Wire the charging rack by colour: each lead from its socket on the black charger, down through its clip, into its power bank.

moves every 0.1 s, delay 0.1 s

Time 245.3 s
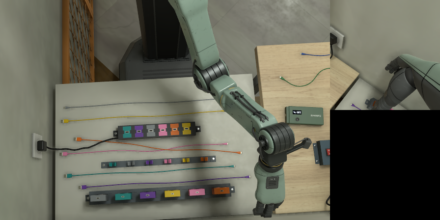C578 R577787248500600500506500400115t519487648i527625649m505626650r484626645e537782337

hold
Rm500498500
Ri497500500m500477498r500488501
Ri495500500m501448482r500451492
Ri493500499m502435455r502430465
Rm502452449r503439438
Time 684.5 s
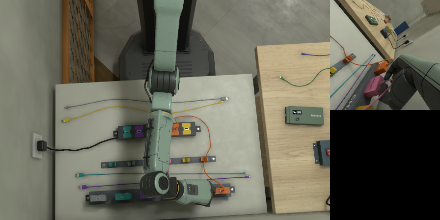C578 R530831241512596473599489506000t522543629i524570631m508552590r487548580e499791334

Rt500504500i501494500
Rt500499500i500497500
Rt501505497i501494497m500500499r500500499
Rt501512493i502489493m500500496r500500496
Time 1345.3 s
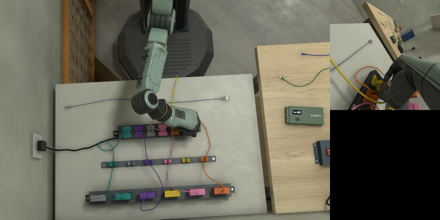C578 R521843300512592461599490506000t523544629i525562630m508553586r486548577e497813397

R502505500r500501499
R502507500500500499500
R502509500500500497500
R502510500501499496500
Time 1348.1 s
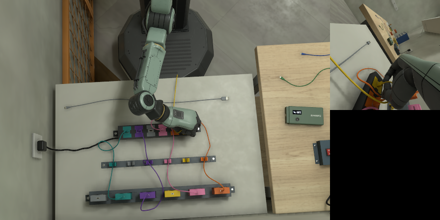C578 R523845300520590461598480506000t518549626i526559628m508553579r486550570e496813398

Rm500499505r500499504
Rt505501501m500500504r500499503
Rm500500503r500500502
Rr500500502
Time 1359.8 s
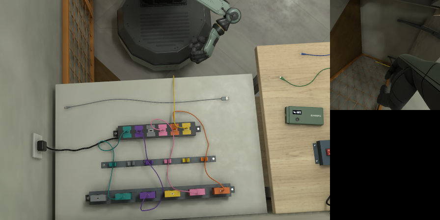C578 R529915405408539495506501400010t523536629i523577631m508553590r486548580e507855475

R499507489506495498500
R498511481509491496500
R497516475512486495500
R497521470514482494500
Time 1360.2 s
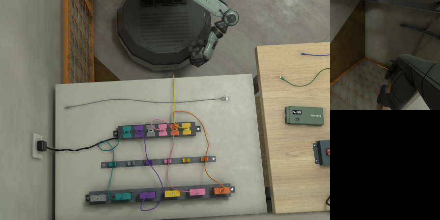C578 R528920397411545489519514403010t523536629i523577631m508553590r486548580e504855476

R498525468514478493500
R497526470512477493500
R496526473511477493500
R495524475509477492500
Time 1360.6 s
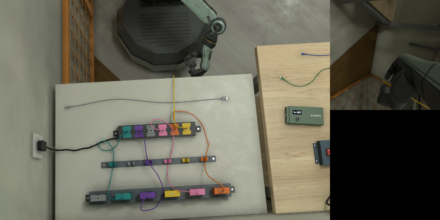C578 R527931385420555474546528416010t523536629i523577631m508553590r486548580e500856479

R494520477506478491500
R494516479502480490500
R494515482499482490500
R496514485495484491500
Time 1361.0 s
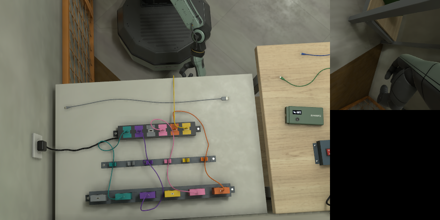C578 R525941373441567455575525439010t523536629i523577631m508553590r486548580e498855483

R497515489493486492500
R497517494491487494500
R497519498489488495500
R498515502490491496500
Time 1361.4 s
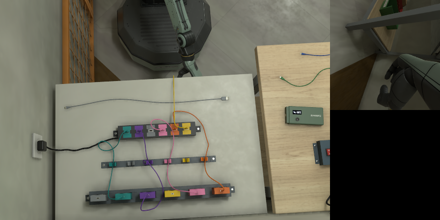C578 R525948369459565436588510453010t523536629i523577631m508553590r486548580e499855484

R497506503491495498500
R495501502493498500500
R494501502493500501500
R495501503493500501500
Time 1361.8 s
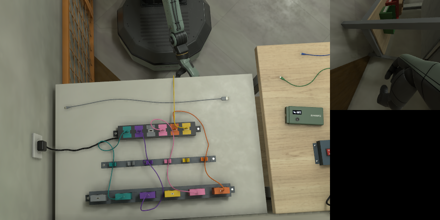C578 R524949369463558428590504457010t523536629i523577631m508553590r486548580e499855484

R492493502490500503500
R488482501487501504500
R485475500486503505500
R484469499486504505500
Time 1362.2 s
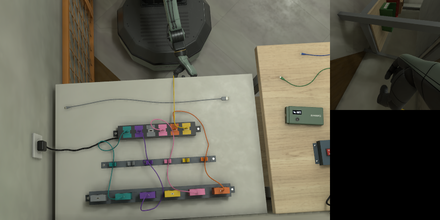C578 R518942370459541419589501455010t523536629i523577631m508553590r486548580e498855488

R486471498489504504500
R490478498492504503500
R495487499495502502500
R498494499
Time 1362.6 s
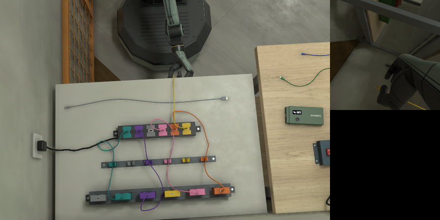C578 R514931369453529417587499451010t523536629i523577631m508553590r486548580e497854493

hold
R500500500
hold
R500501499t499501500i500497500
R499502497t500499500i501498499m500500499
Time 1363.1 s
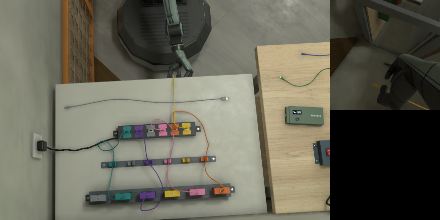C578 R514931369453528416587499451010t523536629i523577631m508553590r486548580e497854493

R496503494t500504498i501494497m500500497r500500498
R494504491t500501500i500499500m500500499r501500500
R493505488t500501500i500498500
R493506488t501506498i501494498m500500498r500500498
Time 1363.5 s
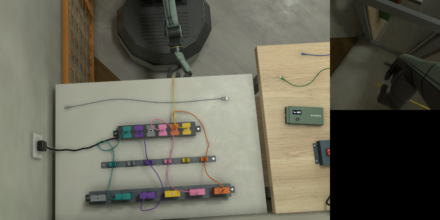C578 R511933365453528416587499451006t522538628i524573630m508553588r487548579e499855489

R493504489t500501500i500501500m500500501r499500501
R494502491t500500501
R496501493i499505502r500500502
R497500495
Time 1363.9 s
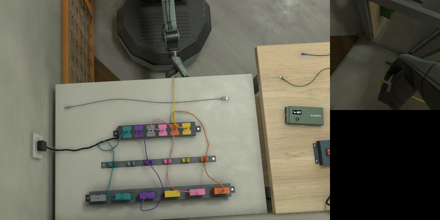C578 R509934361453528416587498451005t523539629i524574630m508553589r486548580e500855485

hold
R499500499
hold
hold
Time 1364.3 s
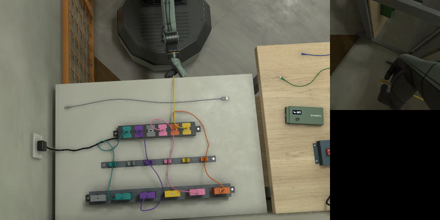C578 R508934360453528416587499451006t523539629i524574630m508553589r487548580e500855484

Rt500503500i500499500
Rt500506500i501495500
Rt500506500
Ri501495500
R500500501t499503500i500495500
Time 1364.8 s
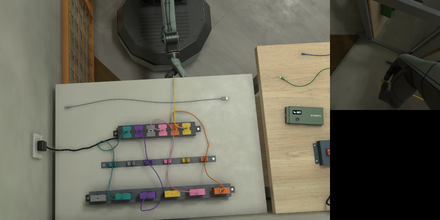C578 R508934360453528416587499451000t523545629i525569631m508553589r487548580e500855484

Ri500495500
Rt500503500i500495500
Rt500501499i500498499
Rt501505497i501495497m500500498r500500498
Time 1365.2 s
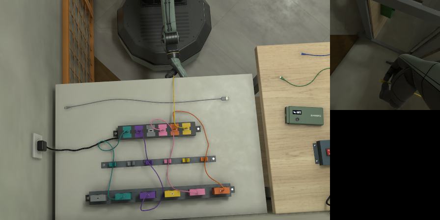C578 R508934360453528416587499451000t522545629i525566631m508553589r487548580e500855484

Rt501508496i501493496m500500496r500500496
Rt502509496i502492496
Rt501508496m500500496r500500496
Rt501508496m500500496r500500497
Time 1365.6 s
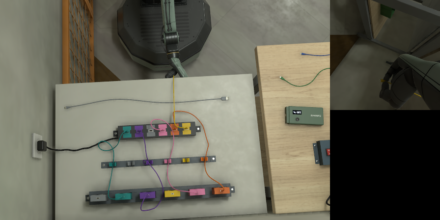C578 R508934360453528416587499451000t522547629i526565630m508553585r487548576e500855484

Ri501492496m500500496r500500497
Rm500500496r500501497
Rm500500496r500501497
Rt501508496r500501497
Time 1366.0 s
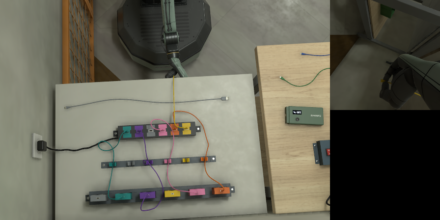C578 R508934360453528416587499451000t522547628i525565630m508553580r487549572e500855484

Rm500500497r500501497
hold
Rm500501498r500501498
hold
hold
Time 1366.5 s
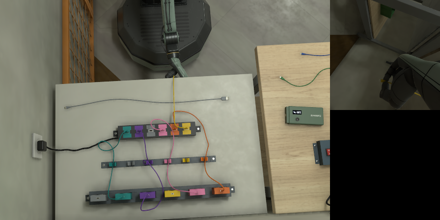C578 R508934360453528416587499451000t522547628i525565630m508554576r487551568e500855484

R503500498502500499500
R507499496504499497500
R511498494507499494500
R512498494511500492500
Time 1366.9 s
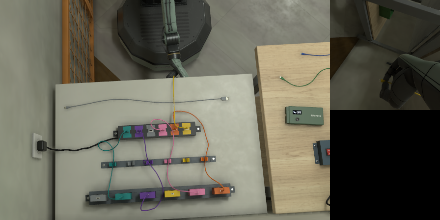C578 R511934359455536418587498451000t522547628i525565630m508554576r487551568e500855484

R512498494513502492500
R511497496514504493500
R510497499511505494500
R506497501508505496500
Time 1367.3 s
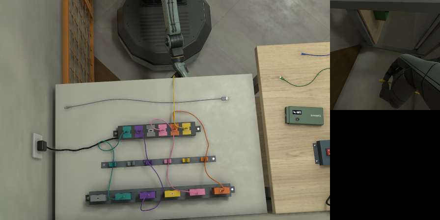C578 R516934358456557430584498446000t522547628i525565630m508554576r487551568e500855485

R504497501506505498500
R503496501505506498500
R505496503506507497500
R508494505507510496500
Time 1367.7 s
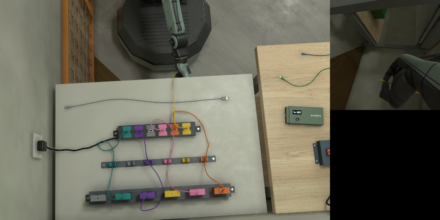C578 R517933359453563439579500439000t522547628i525565630m508554576r487551568e499855485

R511491507507513496500
R513487510506516495500
R515483513505519494500
R515477515504521491500
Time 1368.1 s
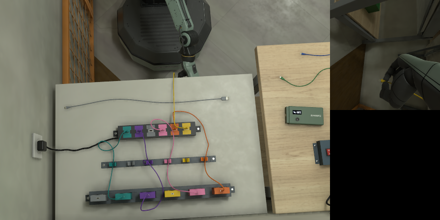C578 R523926365445573460559500419000t522547628i525565630m508554576r487551568e498855484

R515472515504522487500
R512468515506522484500
R510464515507522481500
R508460515507522479500
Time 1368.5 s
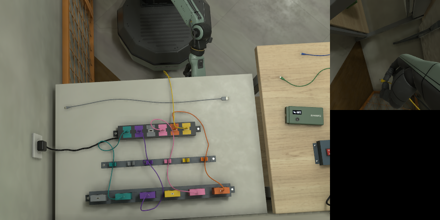C578 R529912373457589484528496404000t522547628i525565630m508554576r487551568e498855484

R507458514506522479500
R505457512504523480500
R502456511502524481500
R499455509501525482500
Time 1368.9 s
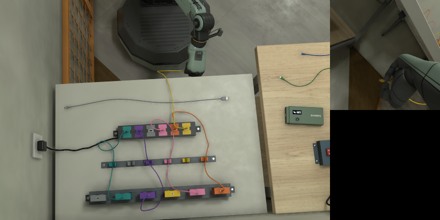C578 R531895378480598497496496400000t522547628i525565630m508554576r487551568e498855484

R497454507499526483500
R494454505498526484500
R493455504497526486500
R493459503496524488500
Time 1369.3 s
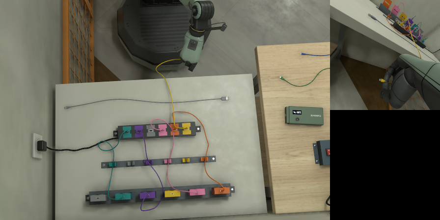C578 R530875381504600496457498410000t522547628i525565630m508554576r487551568e499855481

R494467502496519491500
R495477501498513494500
R497485500499508496500
R499493500
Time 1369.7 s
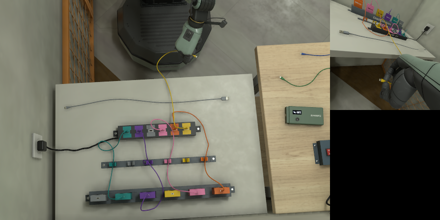C578 R528864382514599489438500422000t522547628i525565630m508554576r487551568e501856477

R500498500500501500500
hold
R500500499
hold
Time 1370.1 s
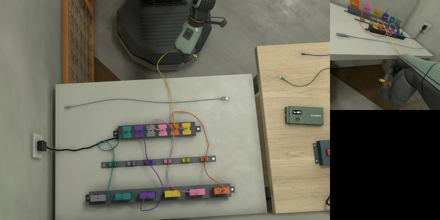C578 R528863382514598489437500422000t522547628i525565630m508554576r487551568e502856477

hold
R500498500
R500492500e500492501
R500484500e499483501
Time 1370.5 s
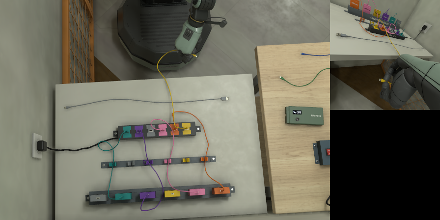C578 R528861382513598489437500422000t522547628i525565630m508554576r487551568e502854477

R500478500e500479500
R500475500e501479497
R500475500e501479498
R500477500e500479499
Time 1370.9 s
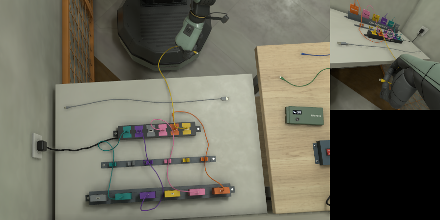C578 R528850382513598489437500422000t522547628i525565630m508554576r487551568e502845476

R500480500e500480500
R500481500e499480501
R500481500e499479501
R500480500e499479501
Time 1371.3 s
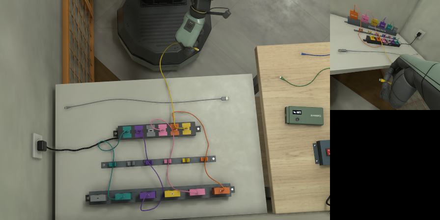C578 R528841382513599489437500422000t522547628i525565630m508554576r487551568e502835476

R500480500e500479501
R500481500e499479502
R500486500e498480504
R500493500e498489503
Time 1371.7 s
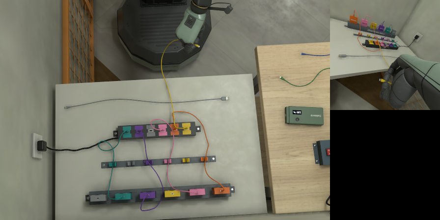C578 R528834382513599489437500422000t522547628i525565630m508554576r487551568e502826477

hold
hold
hold
hold
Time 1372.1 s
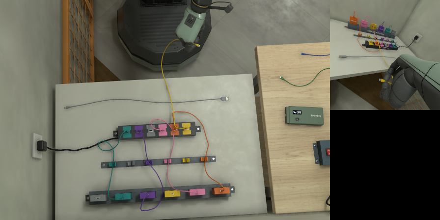C578 R528834382513599489437500422000t522547628i525565630m508554576r487551568e502826477

hold
B504500500
B513500500
R500500499 B524500500
B535500501
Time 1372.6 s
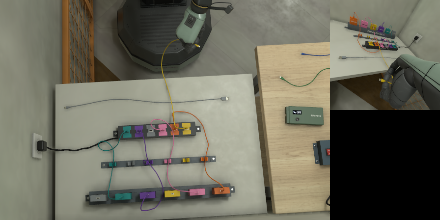C578 R529833377513598489437500422000t522547628i525565630m508554576r487551568e502826472

B544500501
B550500501
B554500500
B556500500
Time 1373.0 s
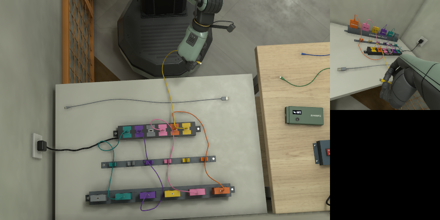C578 R530833358513598489437500422000t522547628i525565630m508554576r487551568e503826450

B555500500
B552500501
B546500501
B538500501
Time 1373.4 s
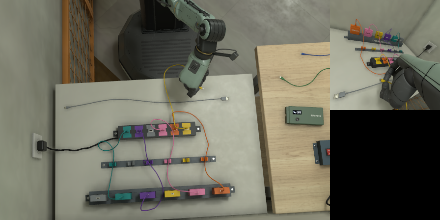C578 R532834334513599489437500422000t522547628i525565630m508554576r487551568e505826427

B528500500
B517500500
hold
hold
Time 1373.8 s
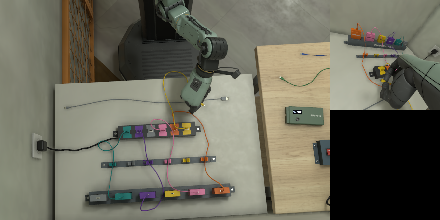C578 R532834323513599490438500422000t522547628i525565630m508554576r487551568e505826418

hold
hold
hold
hold
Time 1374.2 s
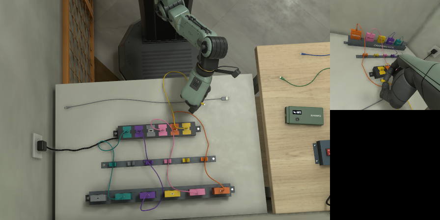C578 R532833324513598489438500422000t522547628i525565630m508554576r487551568e505826419

hold
R500499500
R500498495500501500500
R499496487499503499500
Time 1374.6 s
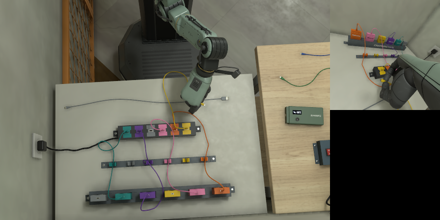C578 R532833323513598489437500422000t522547628i525565630m508554576r487551568e506826418

R498495476499507498500
R497495467500511498500
R494498458501515499500
R491501453501519500500
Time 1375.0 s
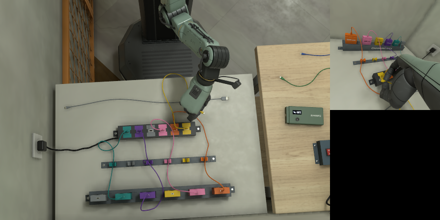C578 R531832309514598487425502433000t522547628i525565630m508554576r487551568e512824404

R490506452500522502500
R489511455500523505500
R489515461500522505500
R491517466499521505500
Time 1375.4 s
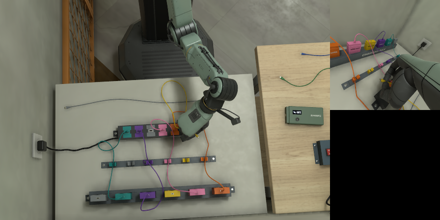C578 R525836289505599485407499462000t522547628i525565630m508554576r487551568e519818385

R492517470500521503500
R493517472501522500500
R494515476502522499500
R496511482504519499500
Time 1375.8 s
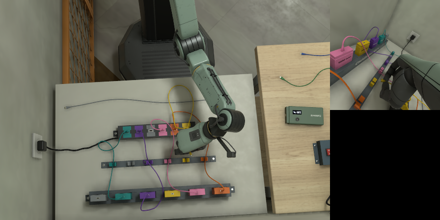C578 R522843278499599486400497491000t522547628i525565630m508554576r487551568e524809368

R497507487504515499500
R498505491504510499500
R499504493503506499500
R500505492
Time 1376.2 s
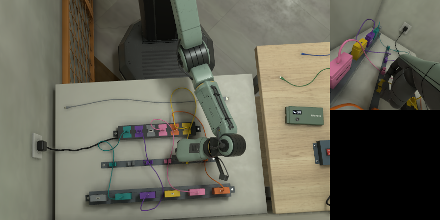C578 R521846273497600493401498511000t522547628i525565630m508554576r487551568e526801357

R500505493
R500503497
hold
hold
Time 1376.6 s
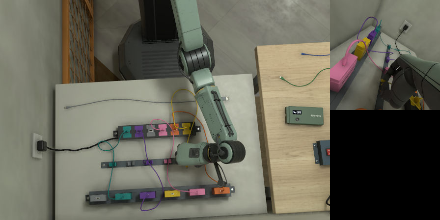C578 R521848270498600493401499512000t522547628i525565630m508554576r487551568e526800356

hold
Rm500500499r499499503
hold
Rr499499503
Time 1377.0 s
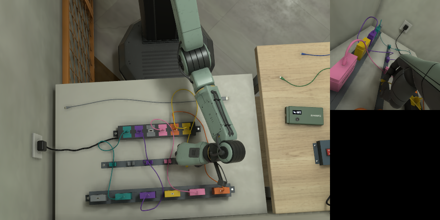C578 R521848270498600493401499512000t522547628i525565630m508554576r486550570e526800356

Rr499499503
Rr499500503
Rr499500503
Rr499500503
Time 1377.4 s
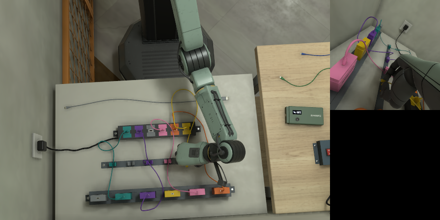C578 R521848270498600493401499512000t522547628i525565630m508554575r485549574e526800356

Rr499500503
Rr500500503
Rr500500503
Rr500500503
